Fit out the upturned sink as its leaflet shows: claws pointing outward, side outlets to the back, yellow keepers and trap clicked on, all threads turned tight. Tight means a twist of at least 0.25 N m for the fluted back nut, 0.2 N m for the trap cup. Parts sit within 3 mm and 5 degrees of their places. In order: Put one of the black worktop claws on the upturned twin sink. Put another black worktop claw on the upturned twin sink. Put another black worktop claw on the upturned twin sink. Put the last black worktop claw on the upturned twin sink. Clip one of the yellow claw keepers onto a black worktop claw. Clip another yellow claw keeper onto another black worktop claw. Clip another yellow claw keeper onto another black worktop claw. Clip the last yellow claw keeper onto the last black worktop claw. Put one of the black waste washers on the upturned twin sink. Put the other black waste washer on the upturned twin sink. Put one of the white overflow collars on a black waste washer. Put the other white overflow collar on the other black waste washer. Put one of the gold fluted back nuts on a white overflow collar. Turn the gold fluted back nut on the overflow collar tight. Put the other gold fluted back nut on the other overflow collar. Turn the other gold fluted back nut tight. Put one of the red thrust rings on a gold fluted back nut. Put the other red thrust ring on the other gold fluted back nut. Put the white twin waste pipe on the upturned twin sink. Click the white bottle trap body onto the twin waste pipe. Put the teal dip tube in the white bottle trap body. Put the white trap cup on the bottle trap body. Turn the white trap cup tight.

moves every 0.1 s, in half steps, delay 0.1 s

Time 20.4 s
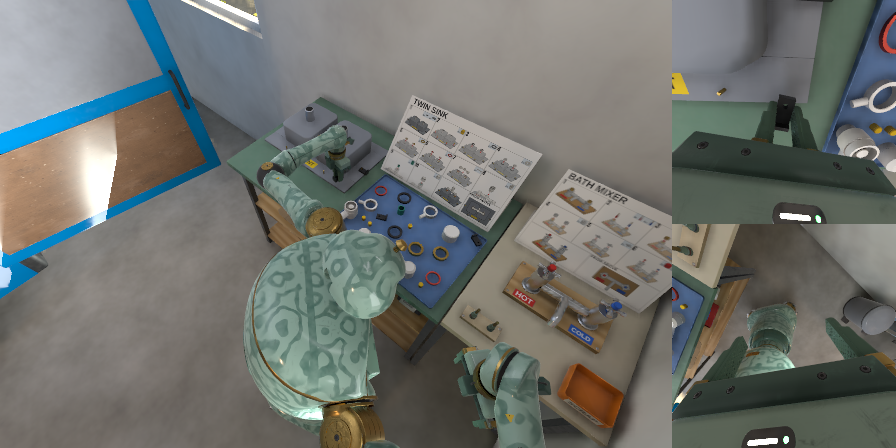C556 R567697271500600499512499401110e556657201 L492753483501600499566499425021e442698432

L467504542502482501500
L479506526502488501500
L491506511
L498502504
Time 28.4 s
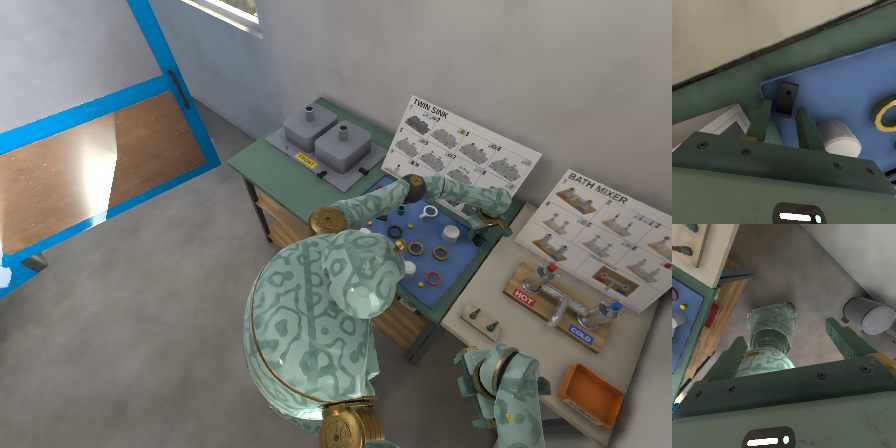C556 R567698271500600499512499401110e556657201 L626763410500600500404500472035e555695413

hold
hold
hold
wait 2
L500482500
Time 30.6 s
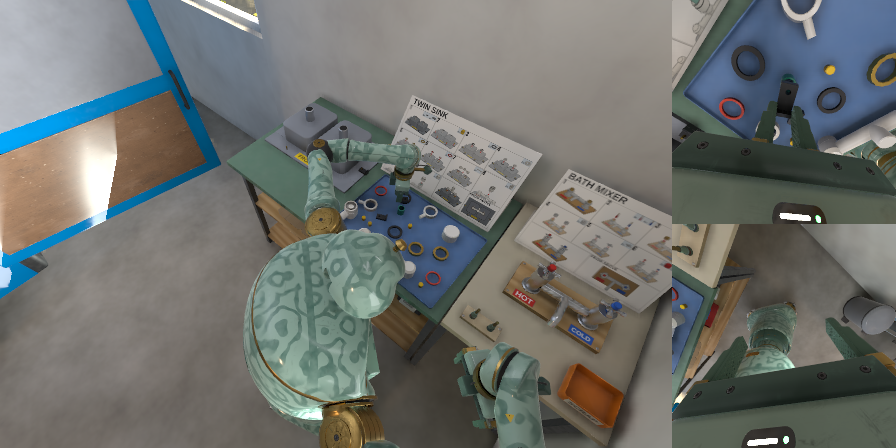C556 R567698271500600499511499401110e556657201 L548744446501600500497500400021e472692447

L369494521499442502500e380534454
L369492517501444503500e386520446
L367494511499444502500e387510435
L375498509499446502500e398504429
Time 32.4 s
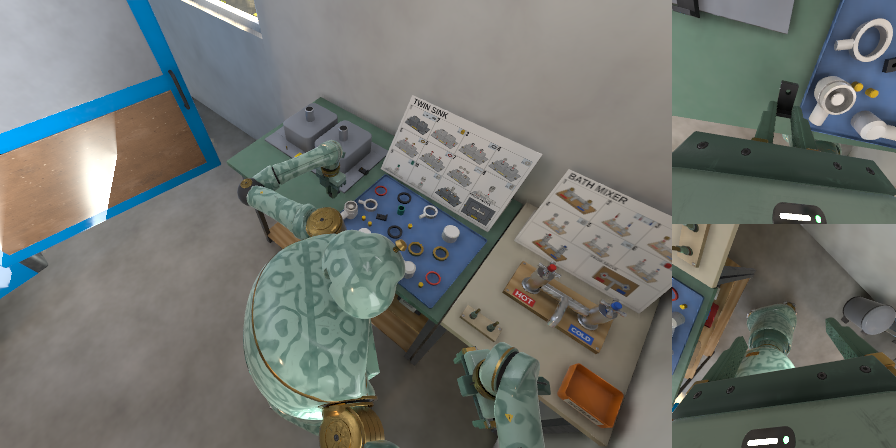C556 R567698271500600499512499401110e556657201 L490744450499600500574501433021e427700417

hold
L498500499
hold
B499501500
B497504500
B494508500
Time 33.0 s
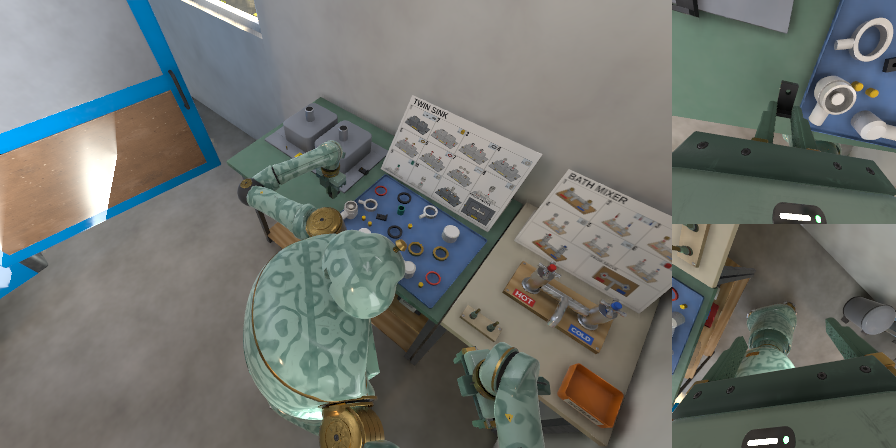C556 R566698272500600499512499401110e555657202 L489745451499600500574501433021e426700417

B491513500
B488518500
B485522501
B482525501
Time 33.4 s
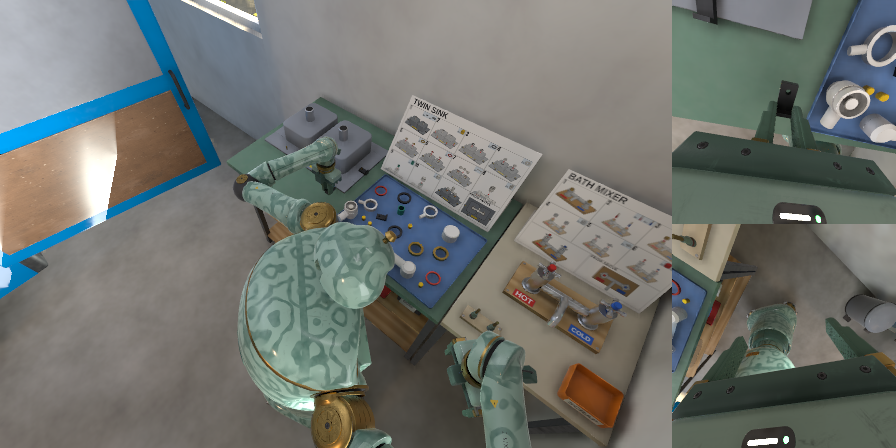C556 R562698277500600499512499401110e551657206 L484745456499600500574501433021e423700421

B479528500
B477532500
B475535501
B474537501
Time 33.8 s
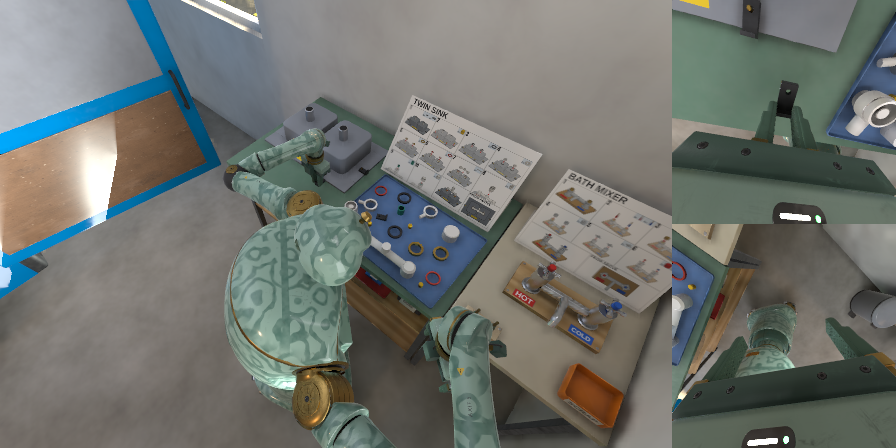C556 R549698291500600499512499401110e538657221 L472745470499600500574501433021e409700436

B472539501
B471540500
B471540500
B471541501
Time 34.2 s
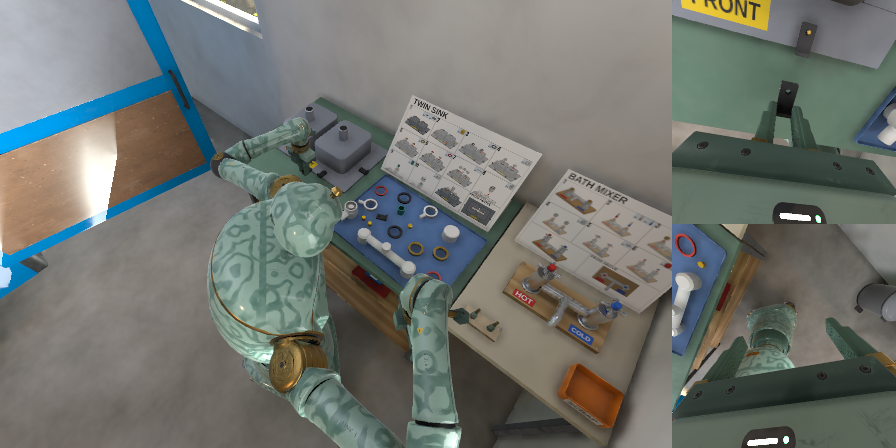C556 R535698307500600499512499401110e524657237 L457745485499600500574501433021e395700451

B472540501
B471540501
B472539501
B473537501
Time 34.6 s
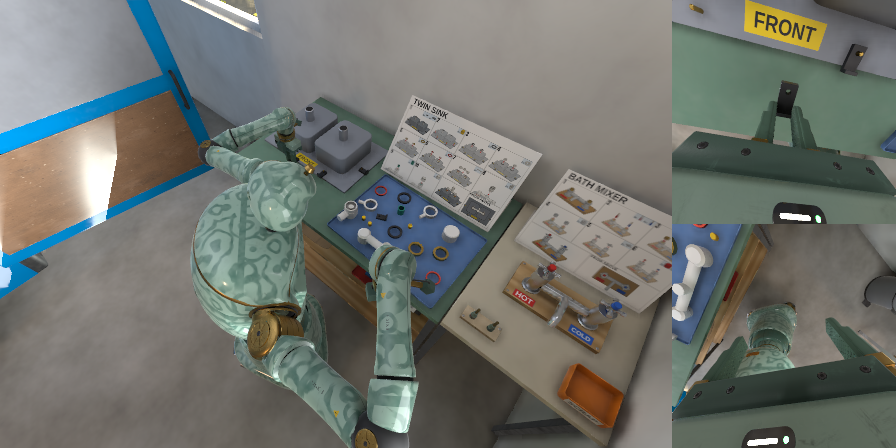C556 R523698321500600499512499401110e514657249 L444745499499600500575501433021e384700463

B475535500
B477532500
B480529500
B482525501
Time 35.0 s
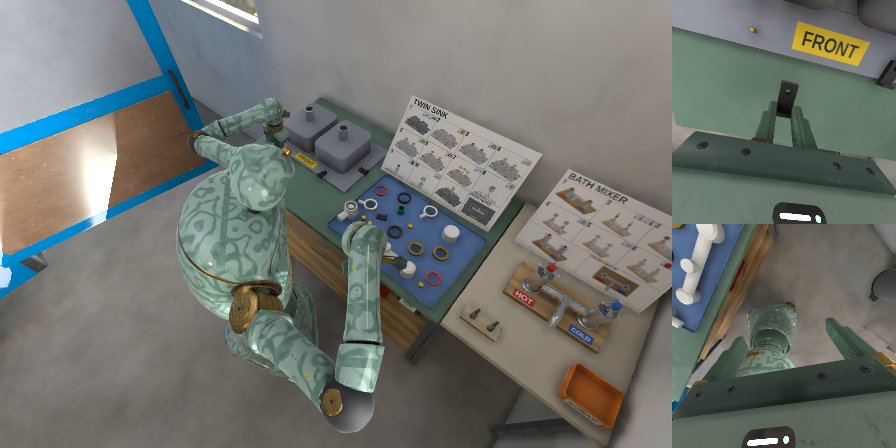C556 R510697334500600499512499401110e501657263 L432745513499600500575501433021e371700477

B485521501
B488517500
B490514500
B493509500
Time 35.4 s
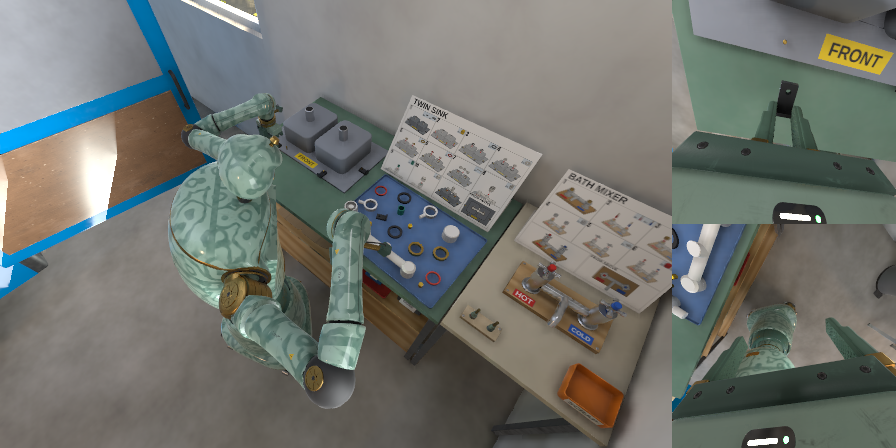C556 R503697342500600499512499401110e494657272 L424745521499600500575501433021e363700485

hold
hold
hold
hold
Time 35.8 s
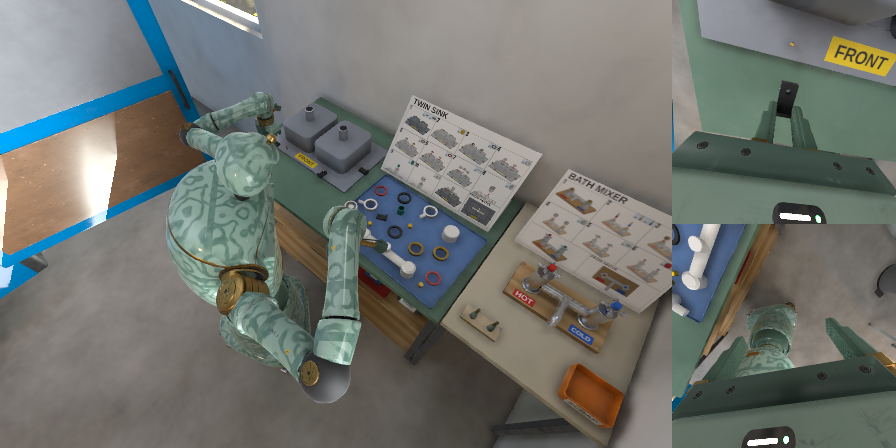C556 R502698343500600499512499401110e491657274 L423745522499600500575501433021e361700488

hold
L510514516
L524528533
L531534543
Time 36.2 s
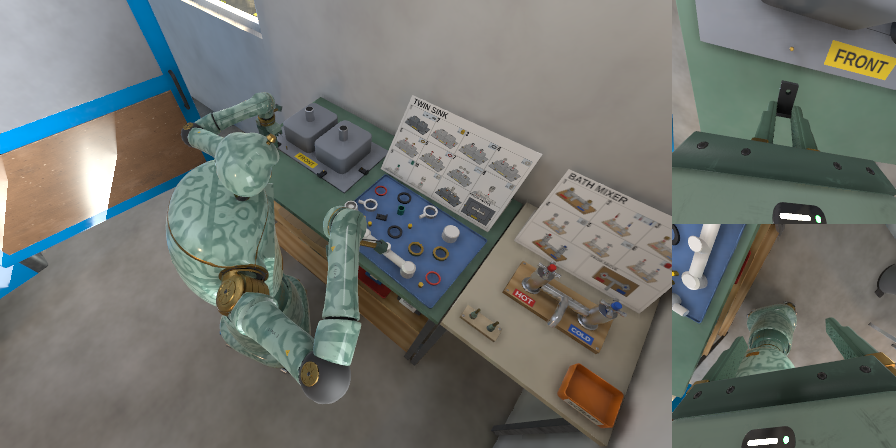C556 R502697343500600499512499401110e492657274 L425747524499600500575501434021e362700489

L529534542503500499500e530530527
L522526530e523530517
L513518519
L507512510
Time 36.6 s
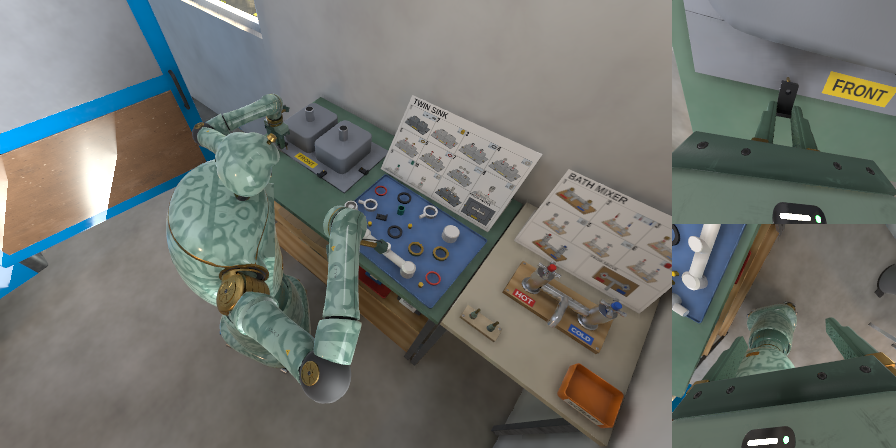C556 R502698344500600499512499401110e492657273 L430754532499600500575501434021e368706495

L503512503
L500514500
L500514500
L500508500
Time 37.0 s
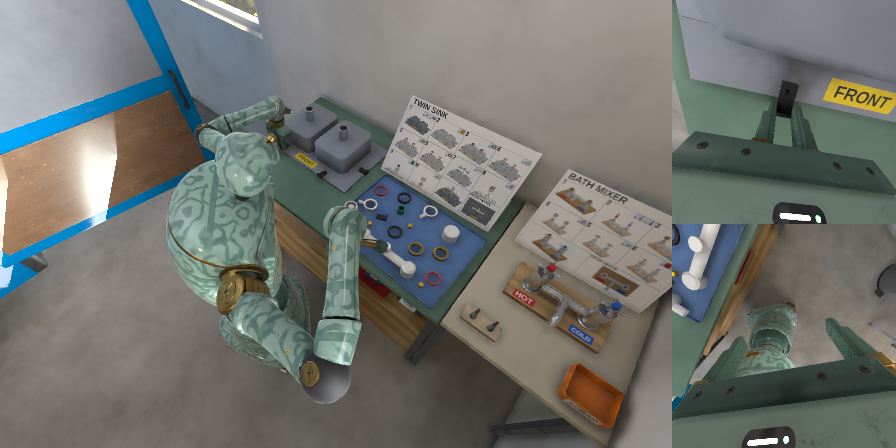C556 R502697343500600499512499401110e492657274 L431757532499600501575501434021e369708495

L500506500
L500506500500500500500
hold
hold
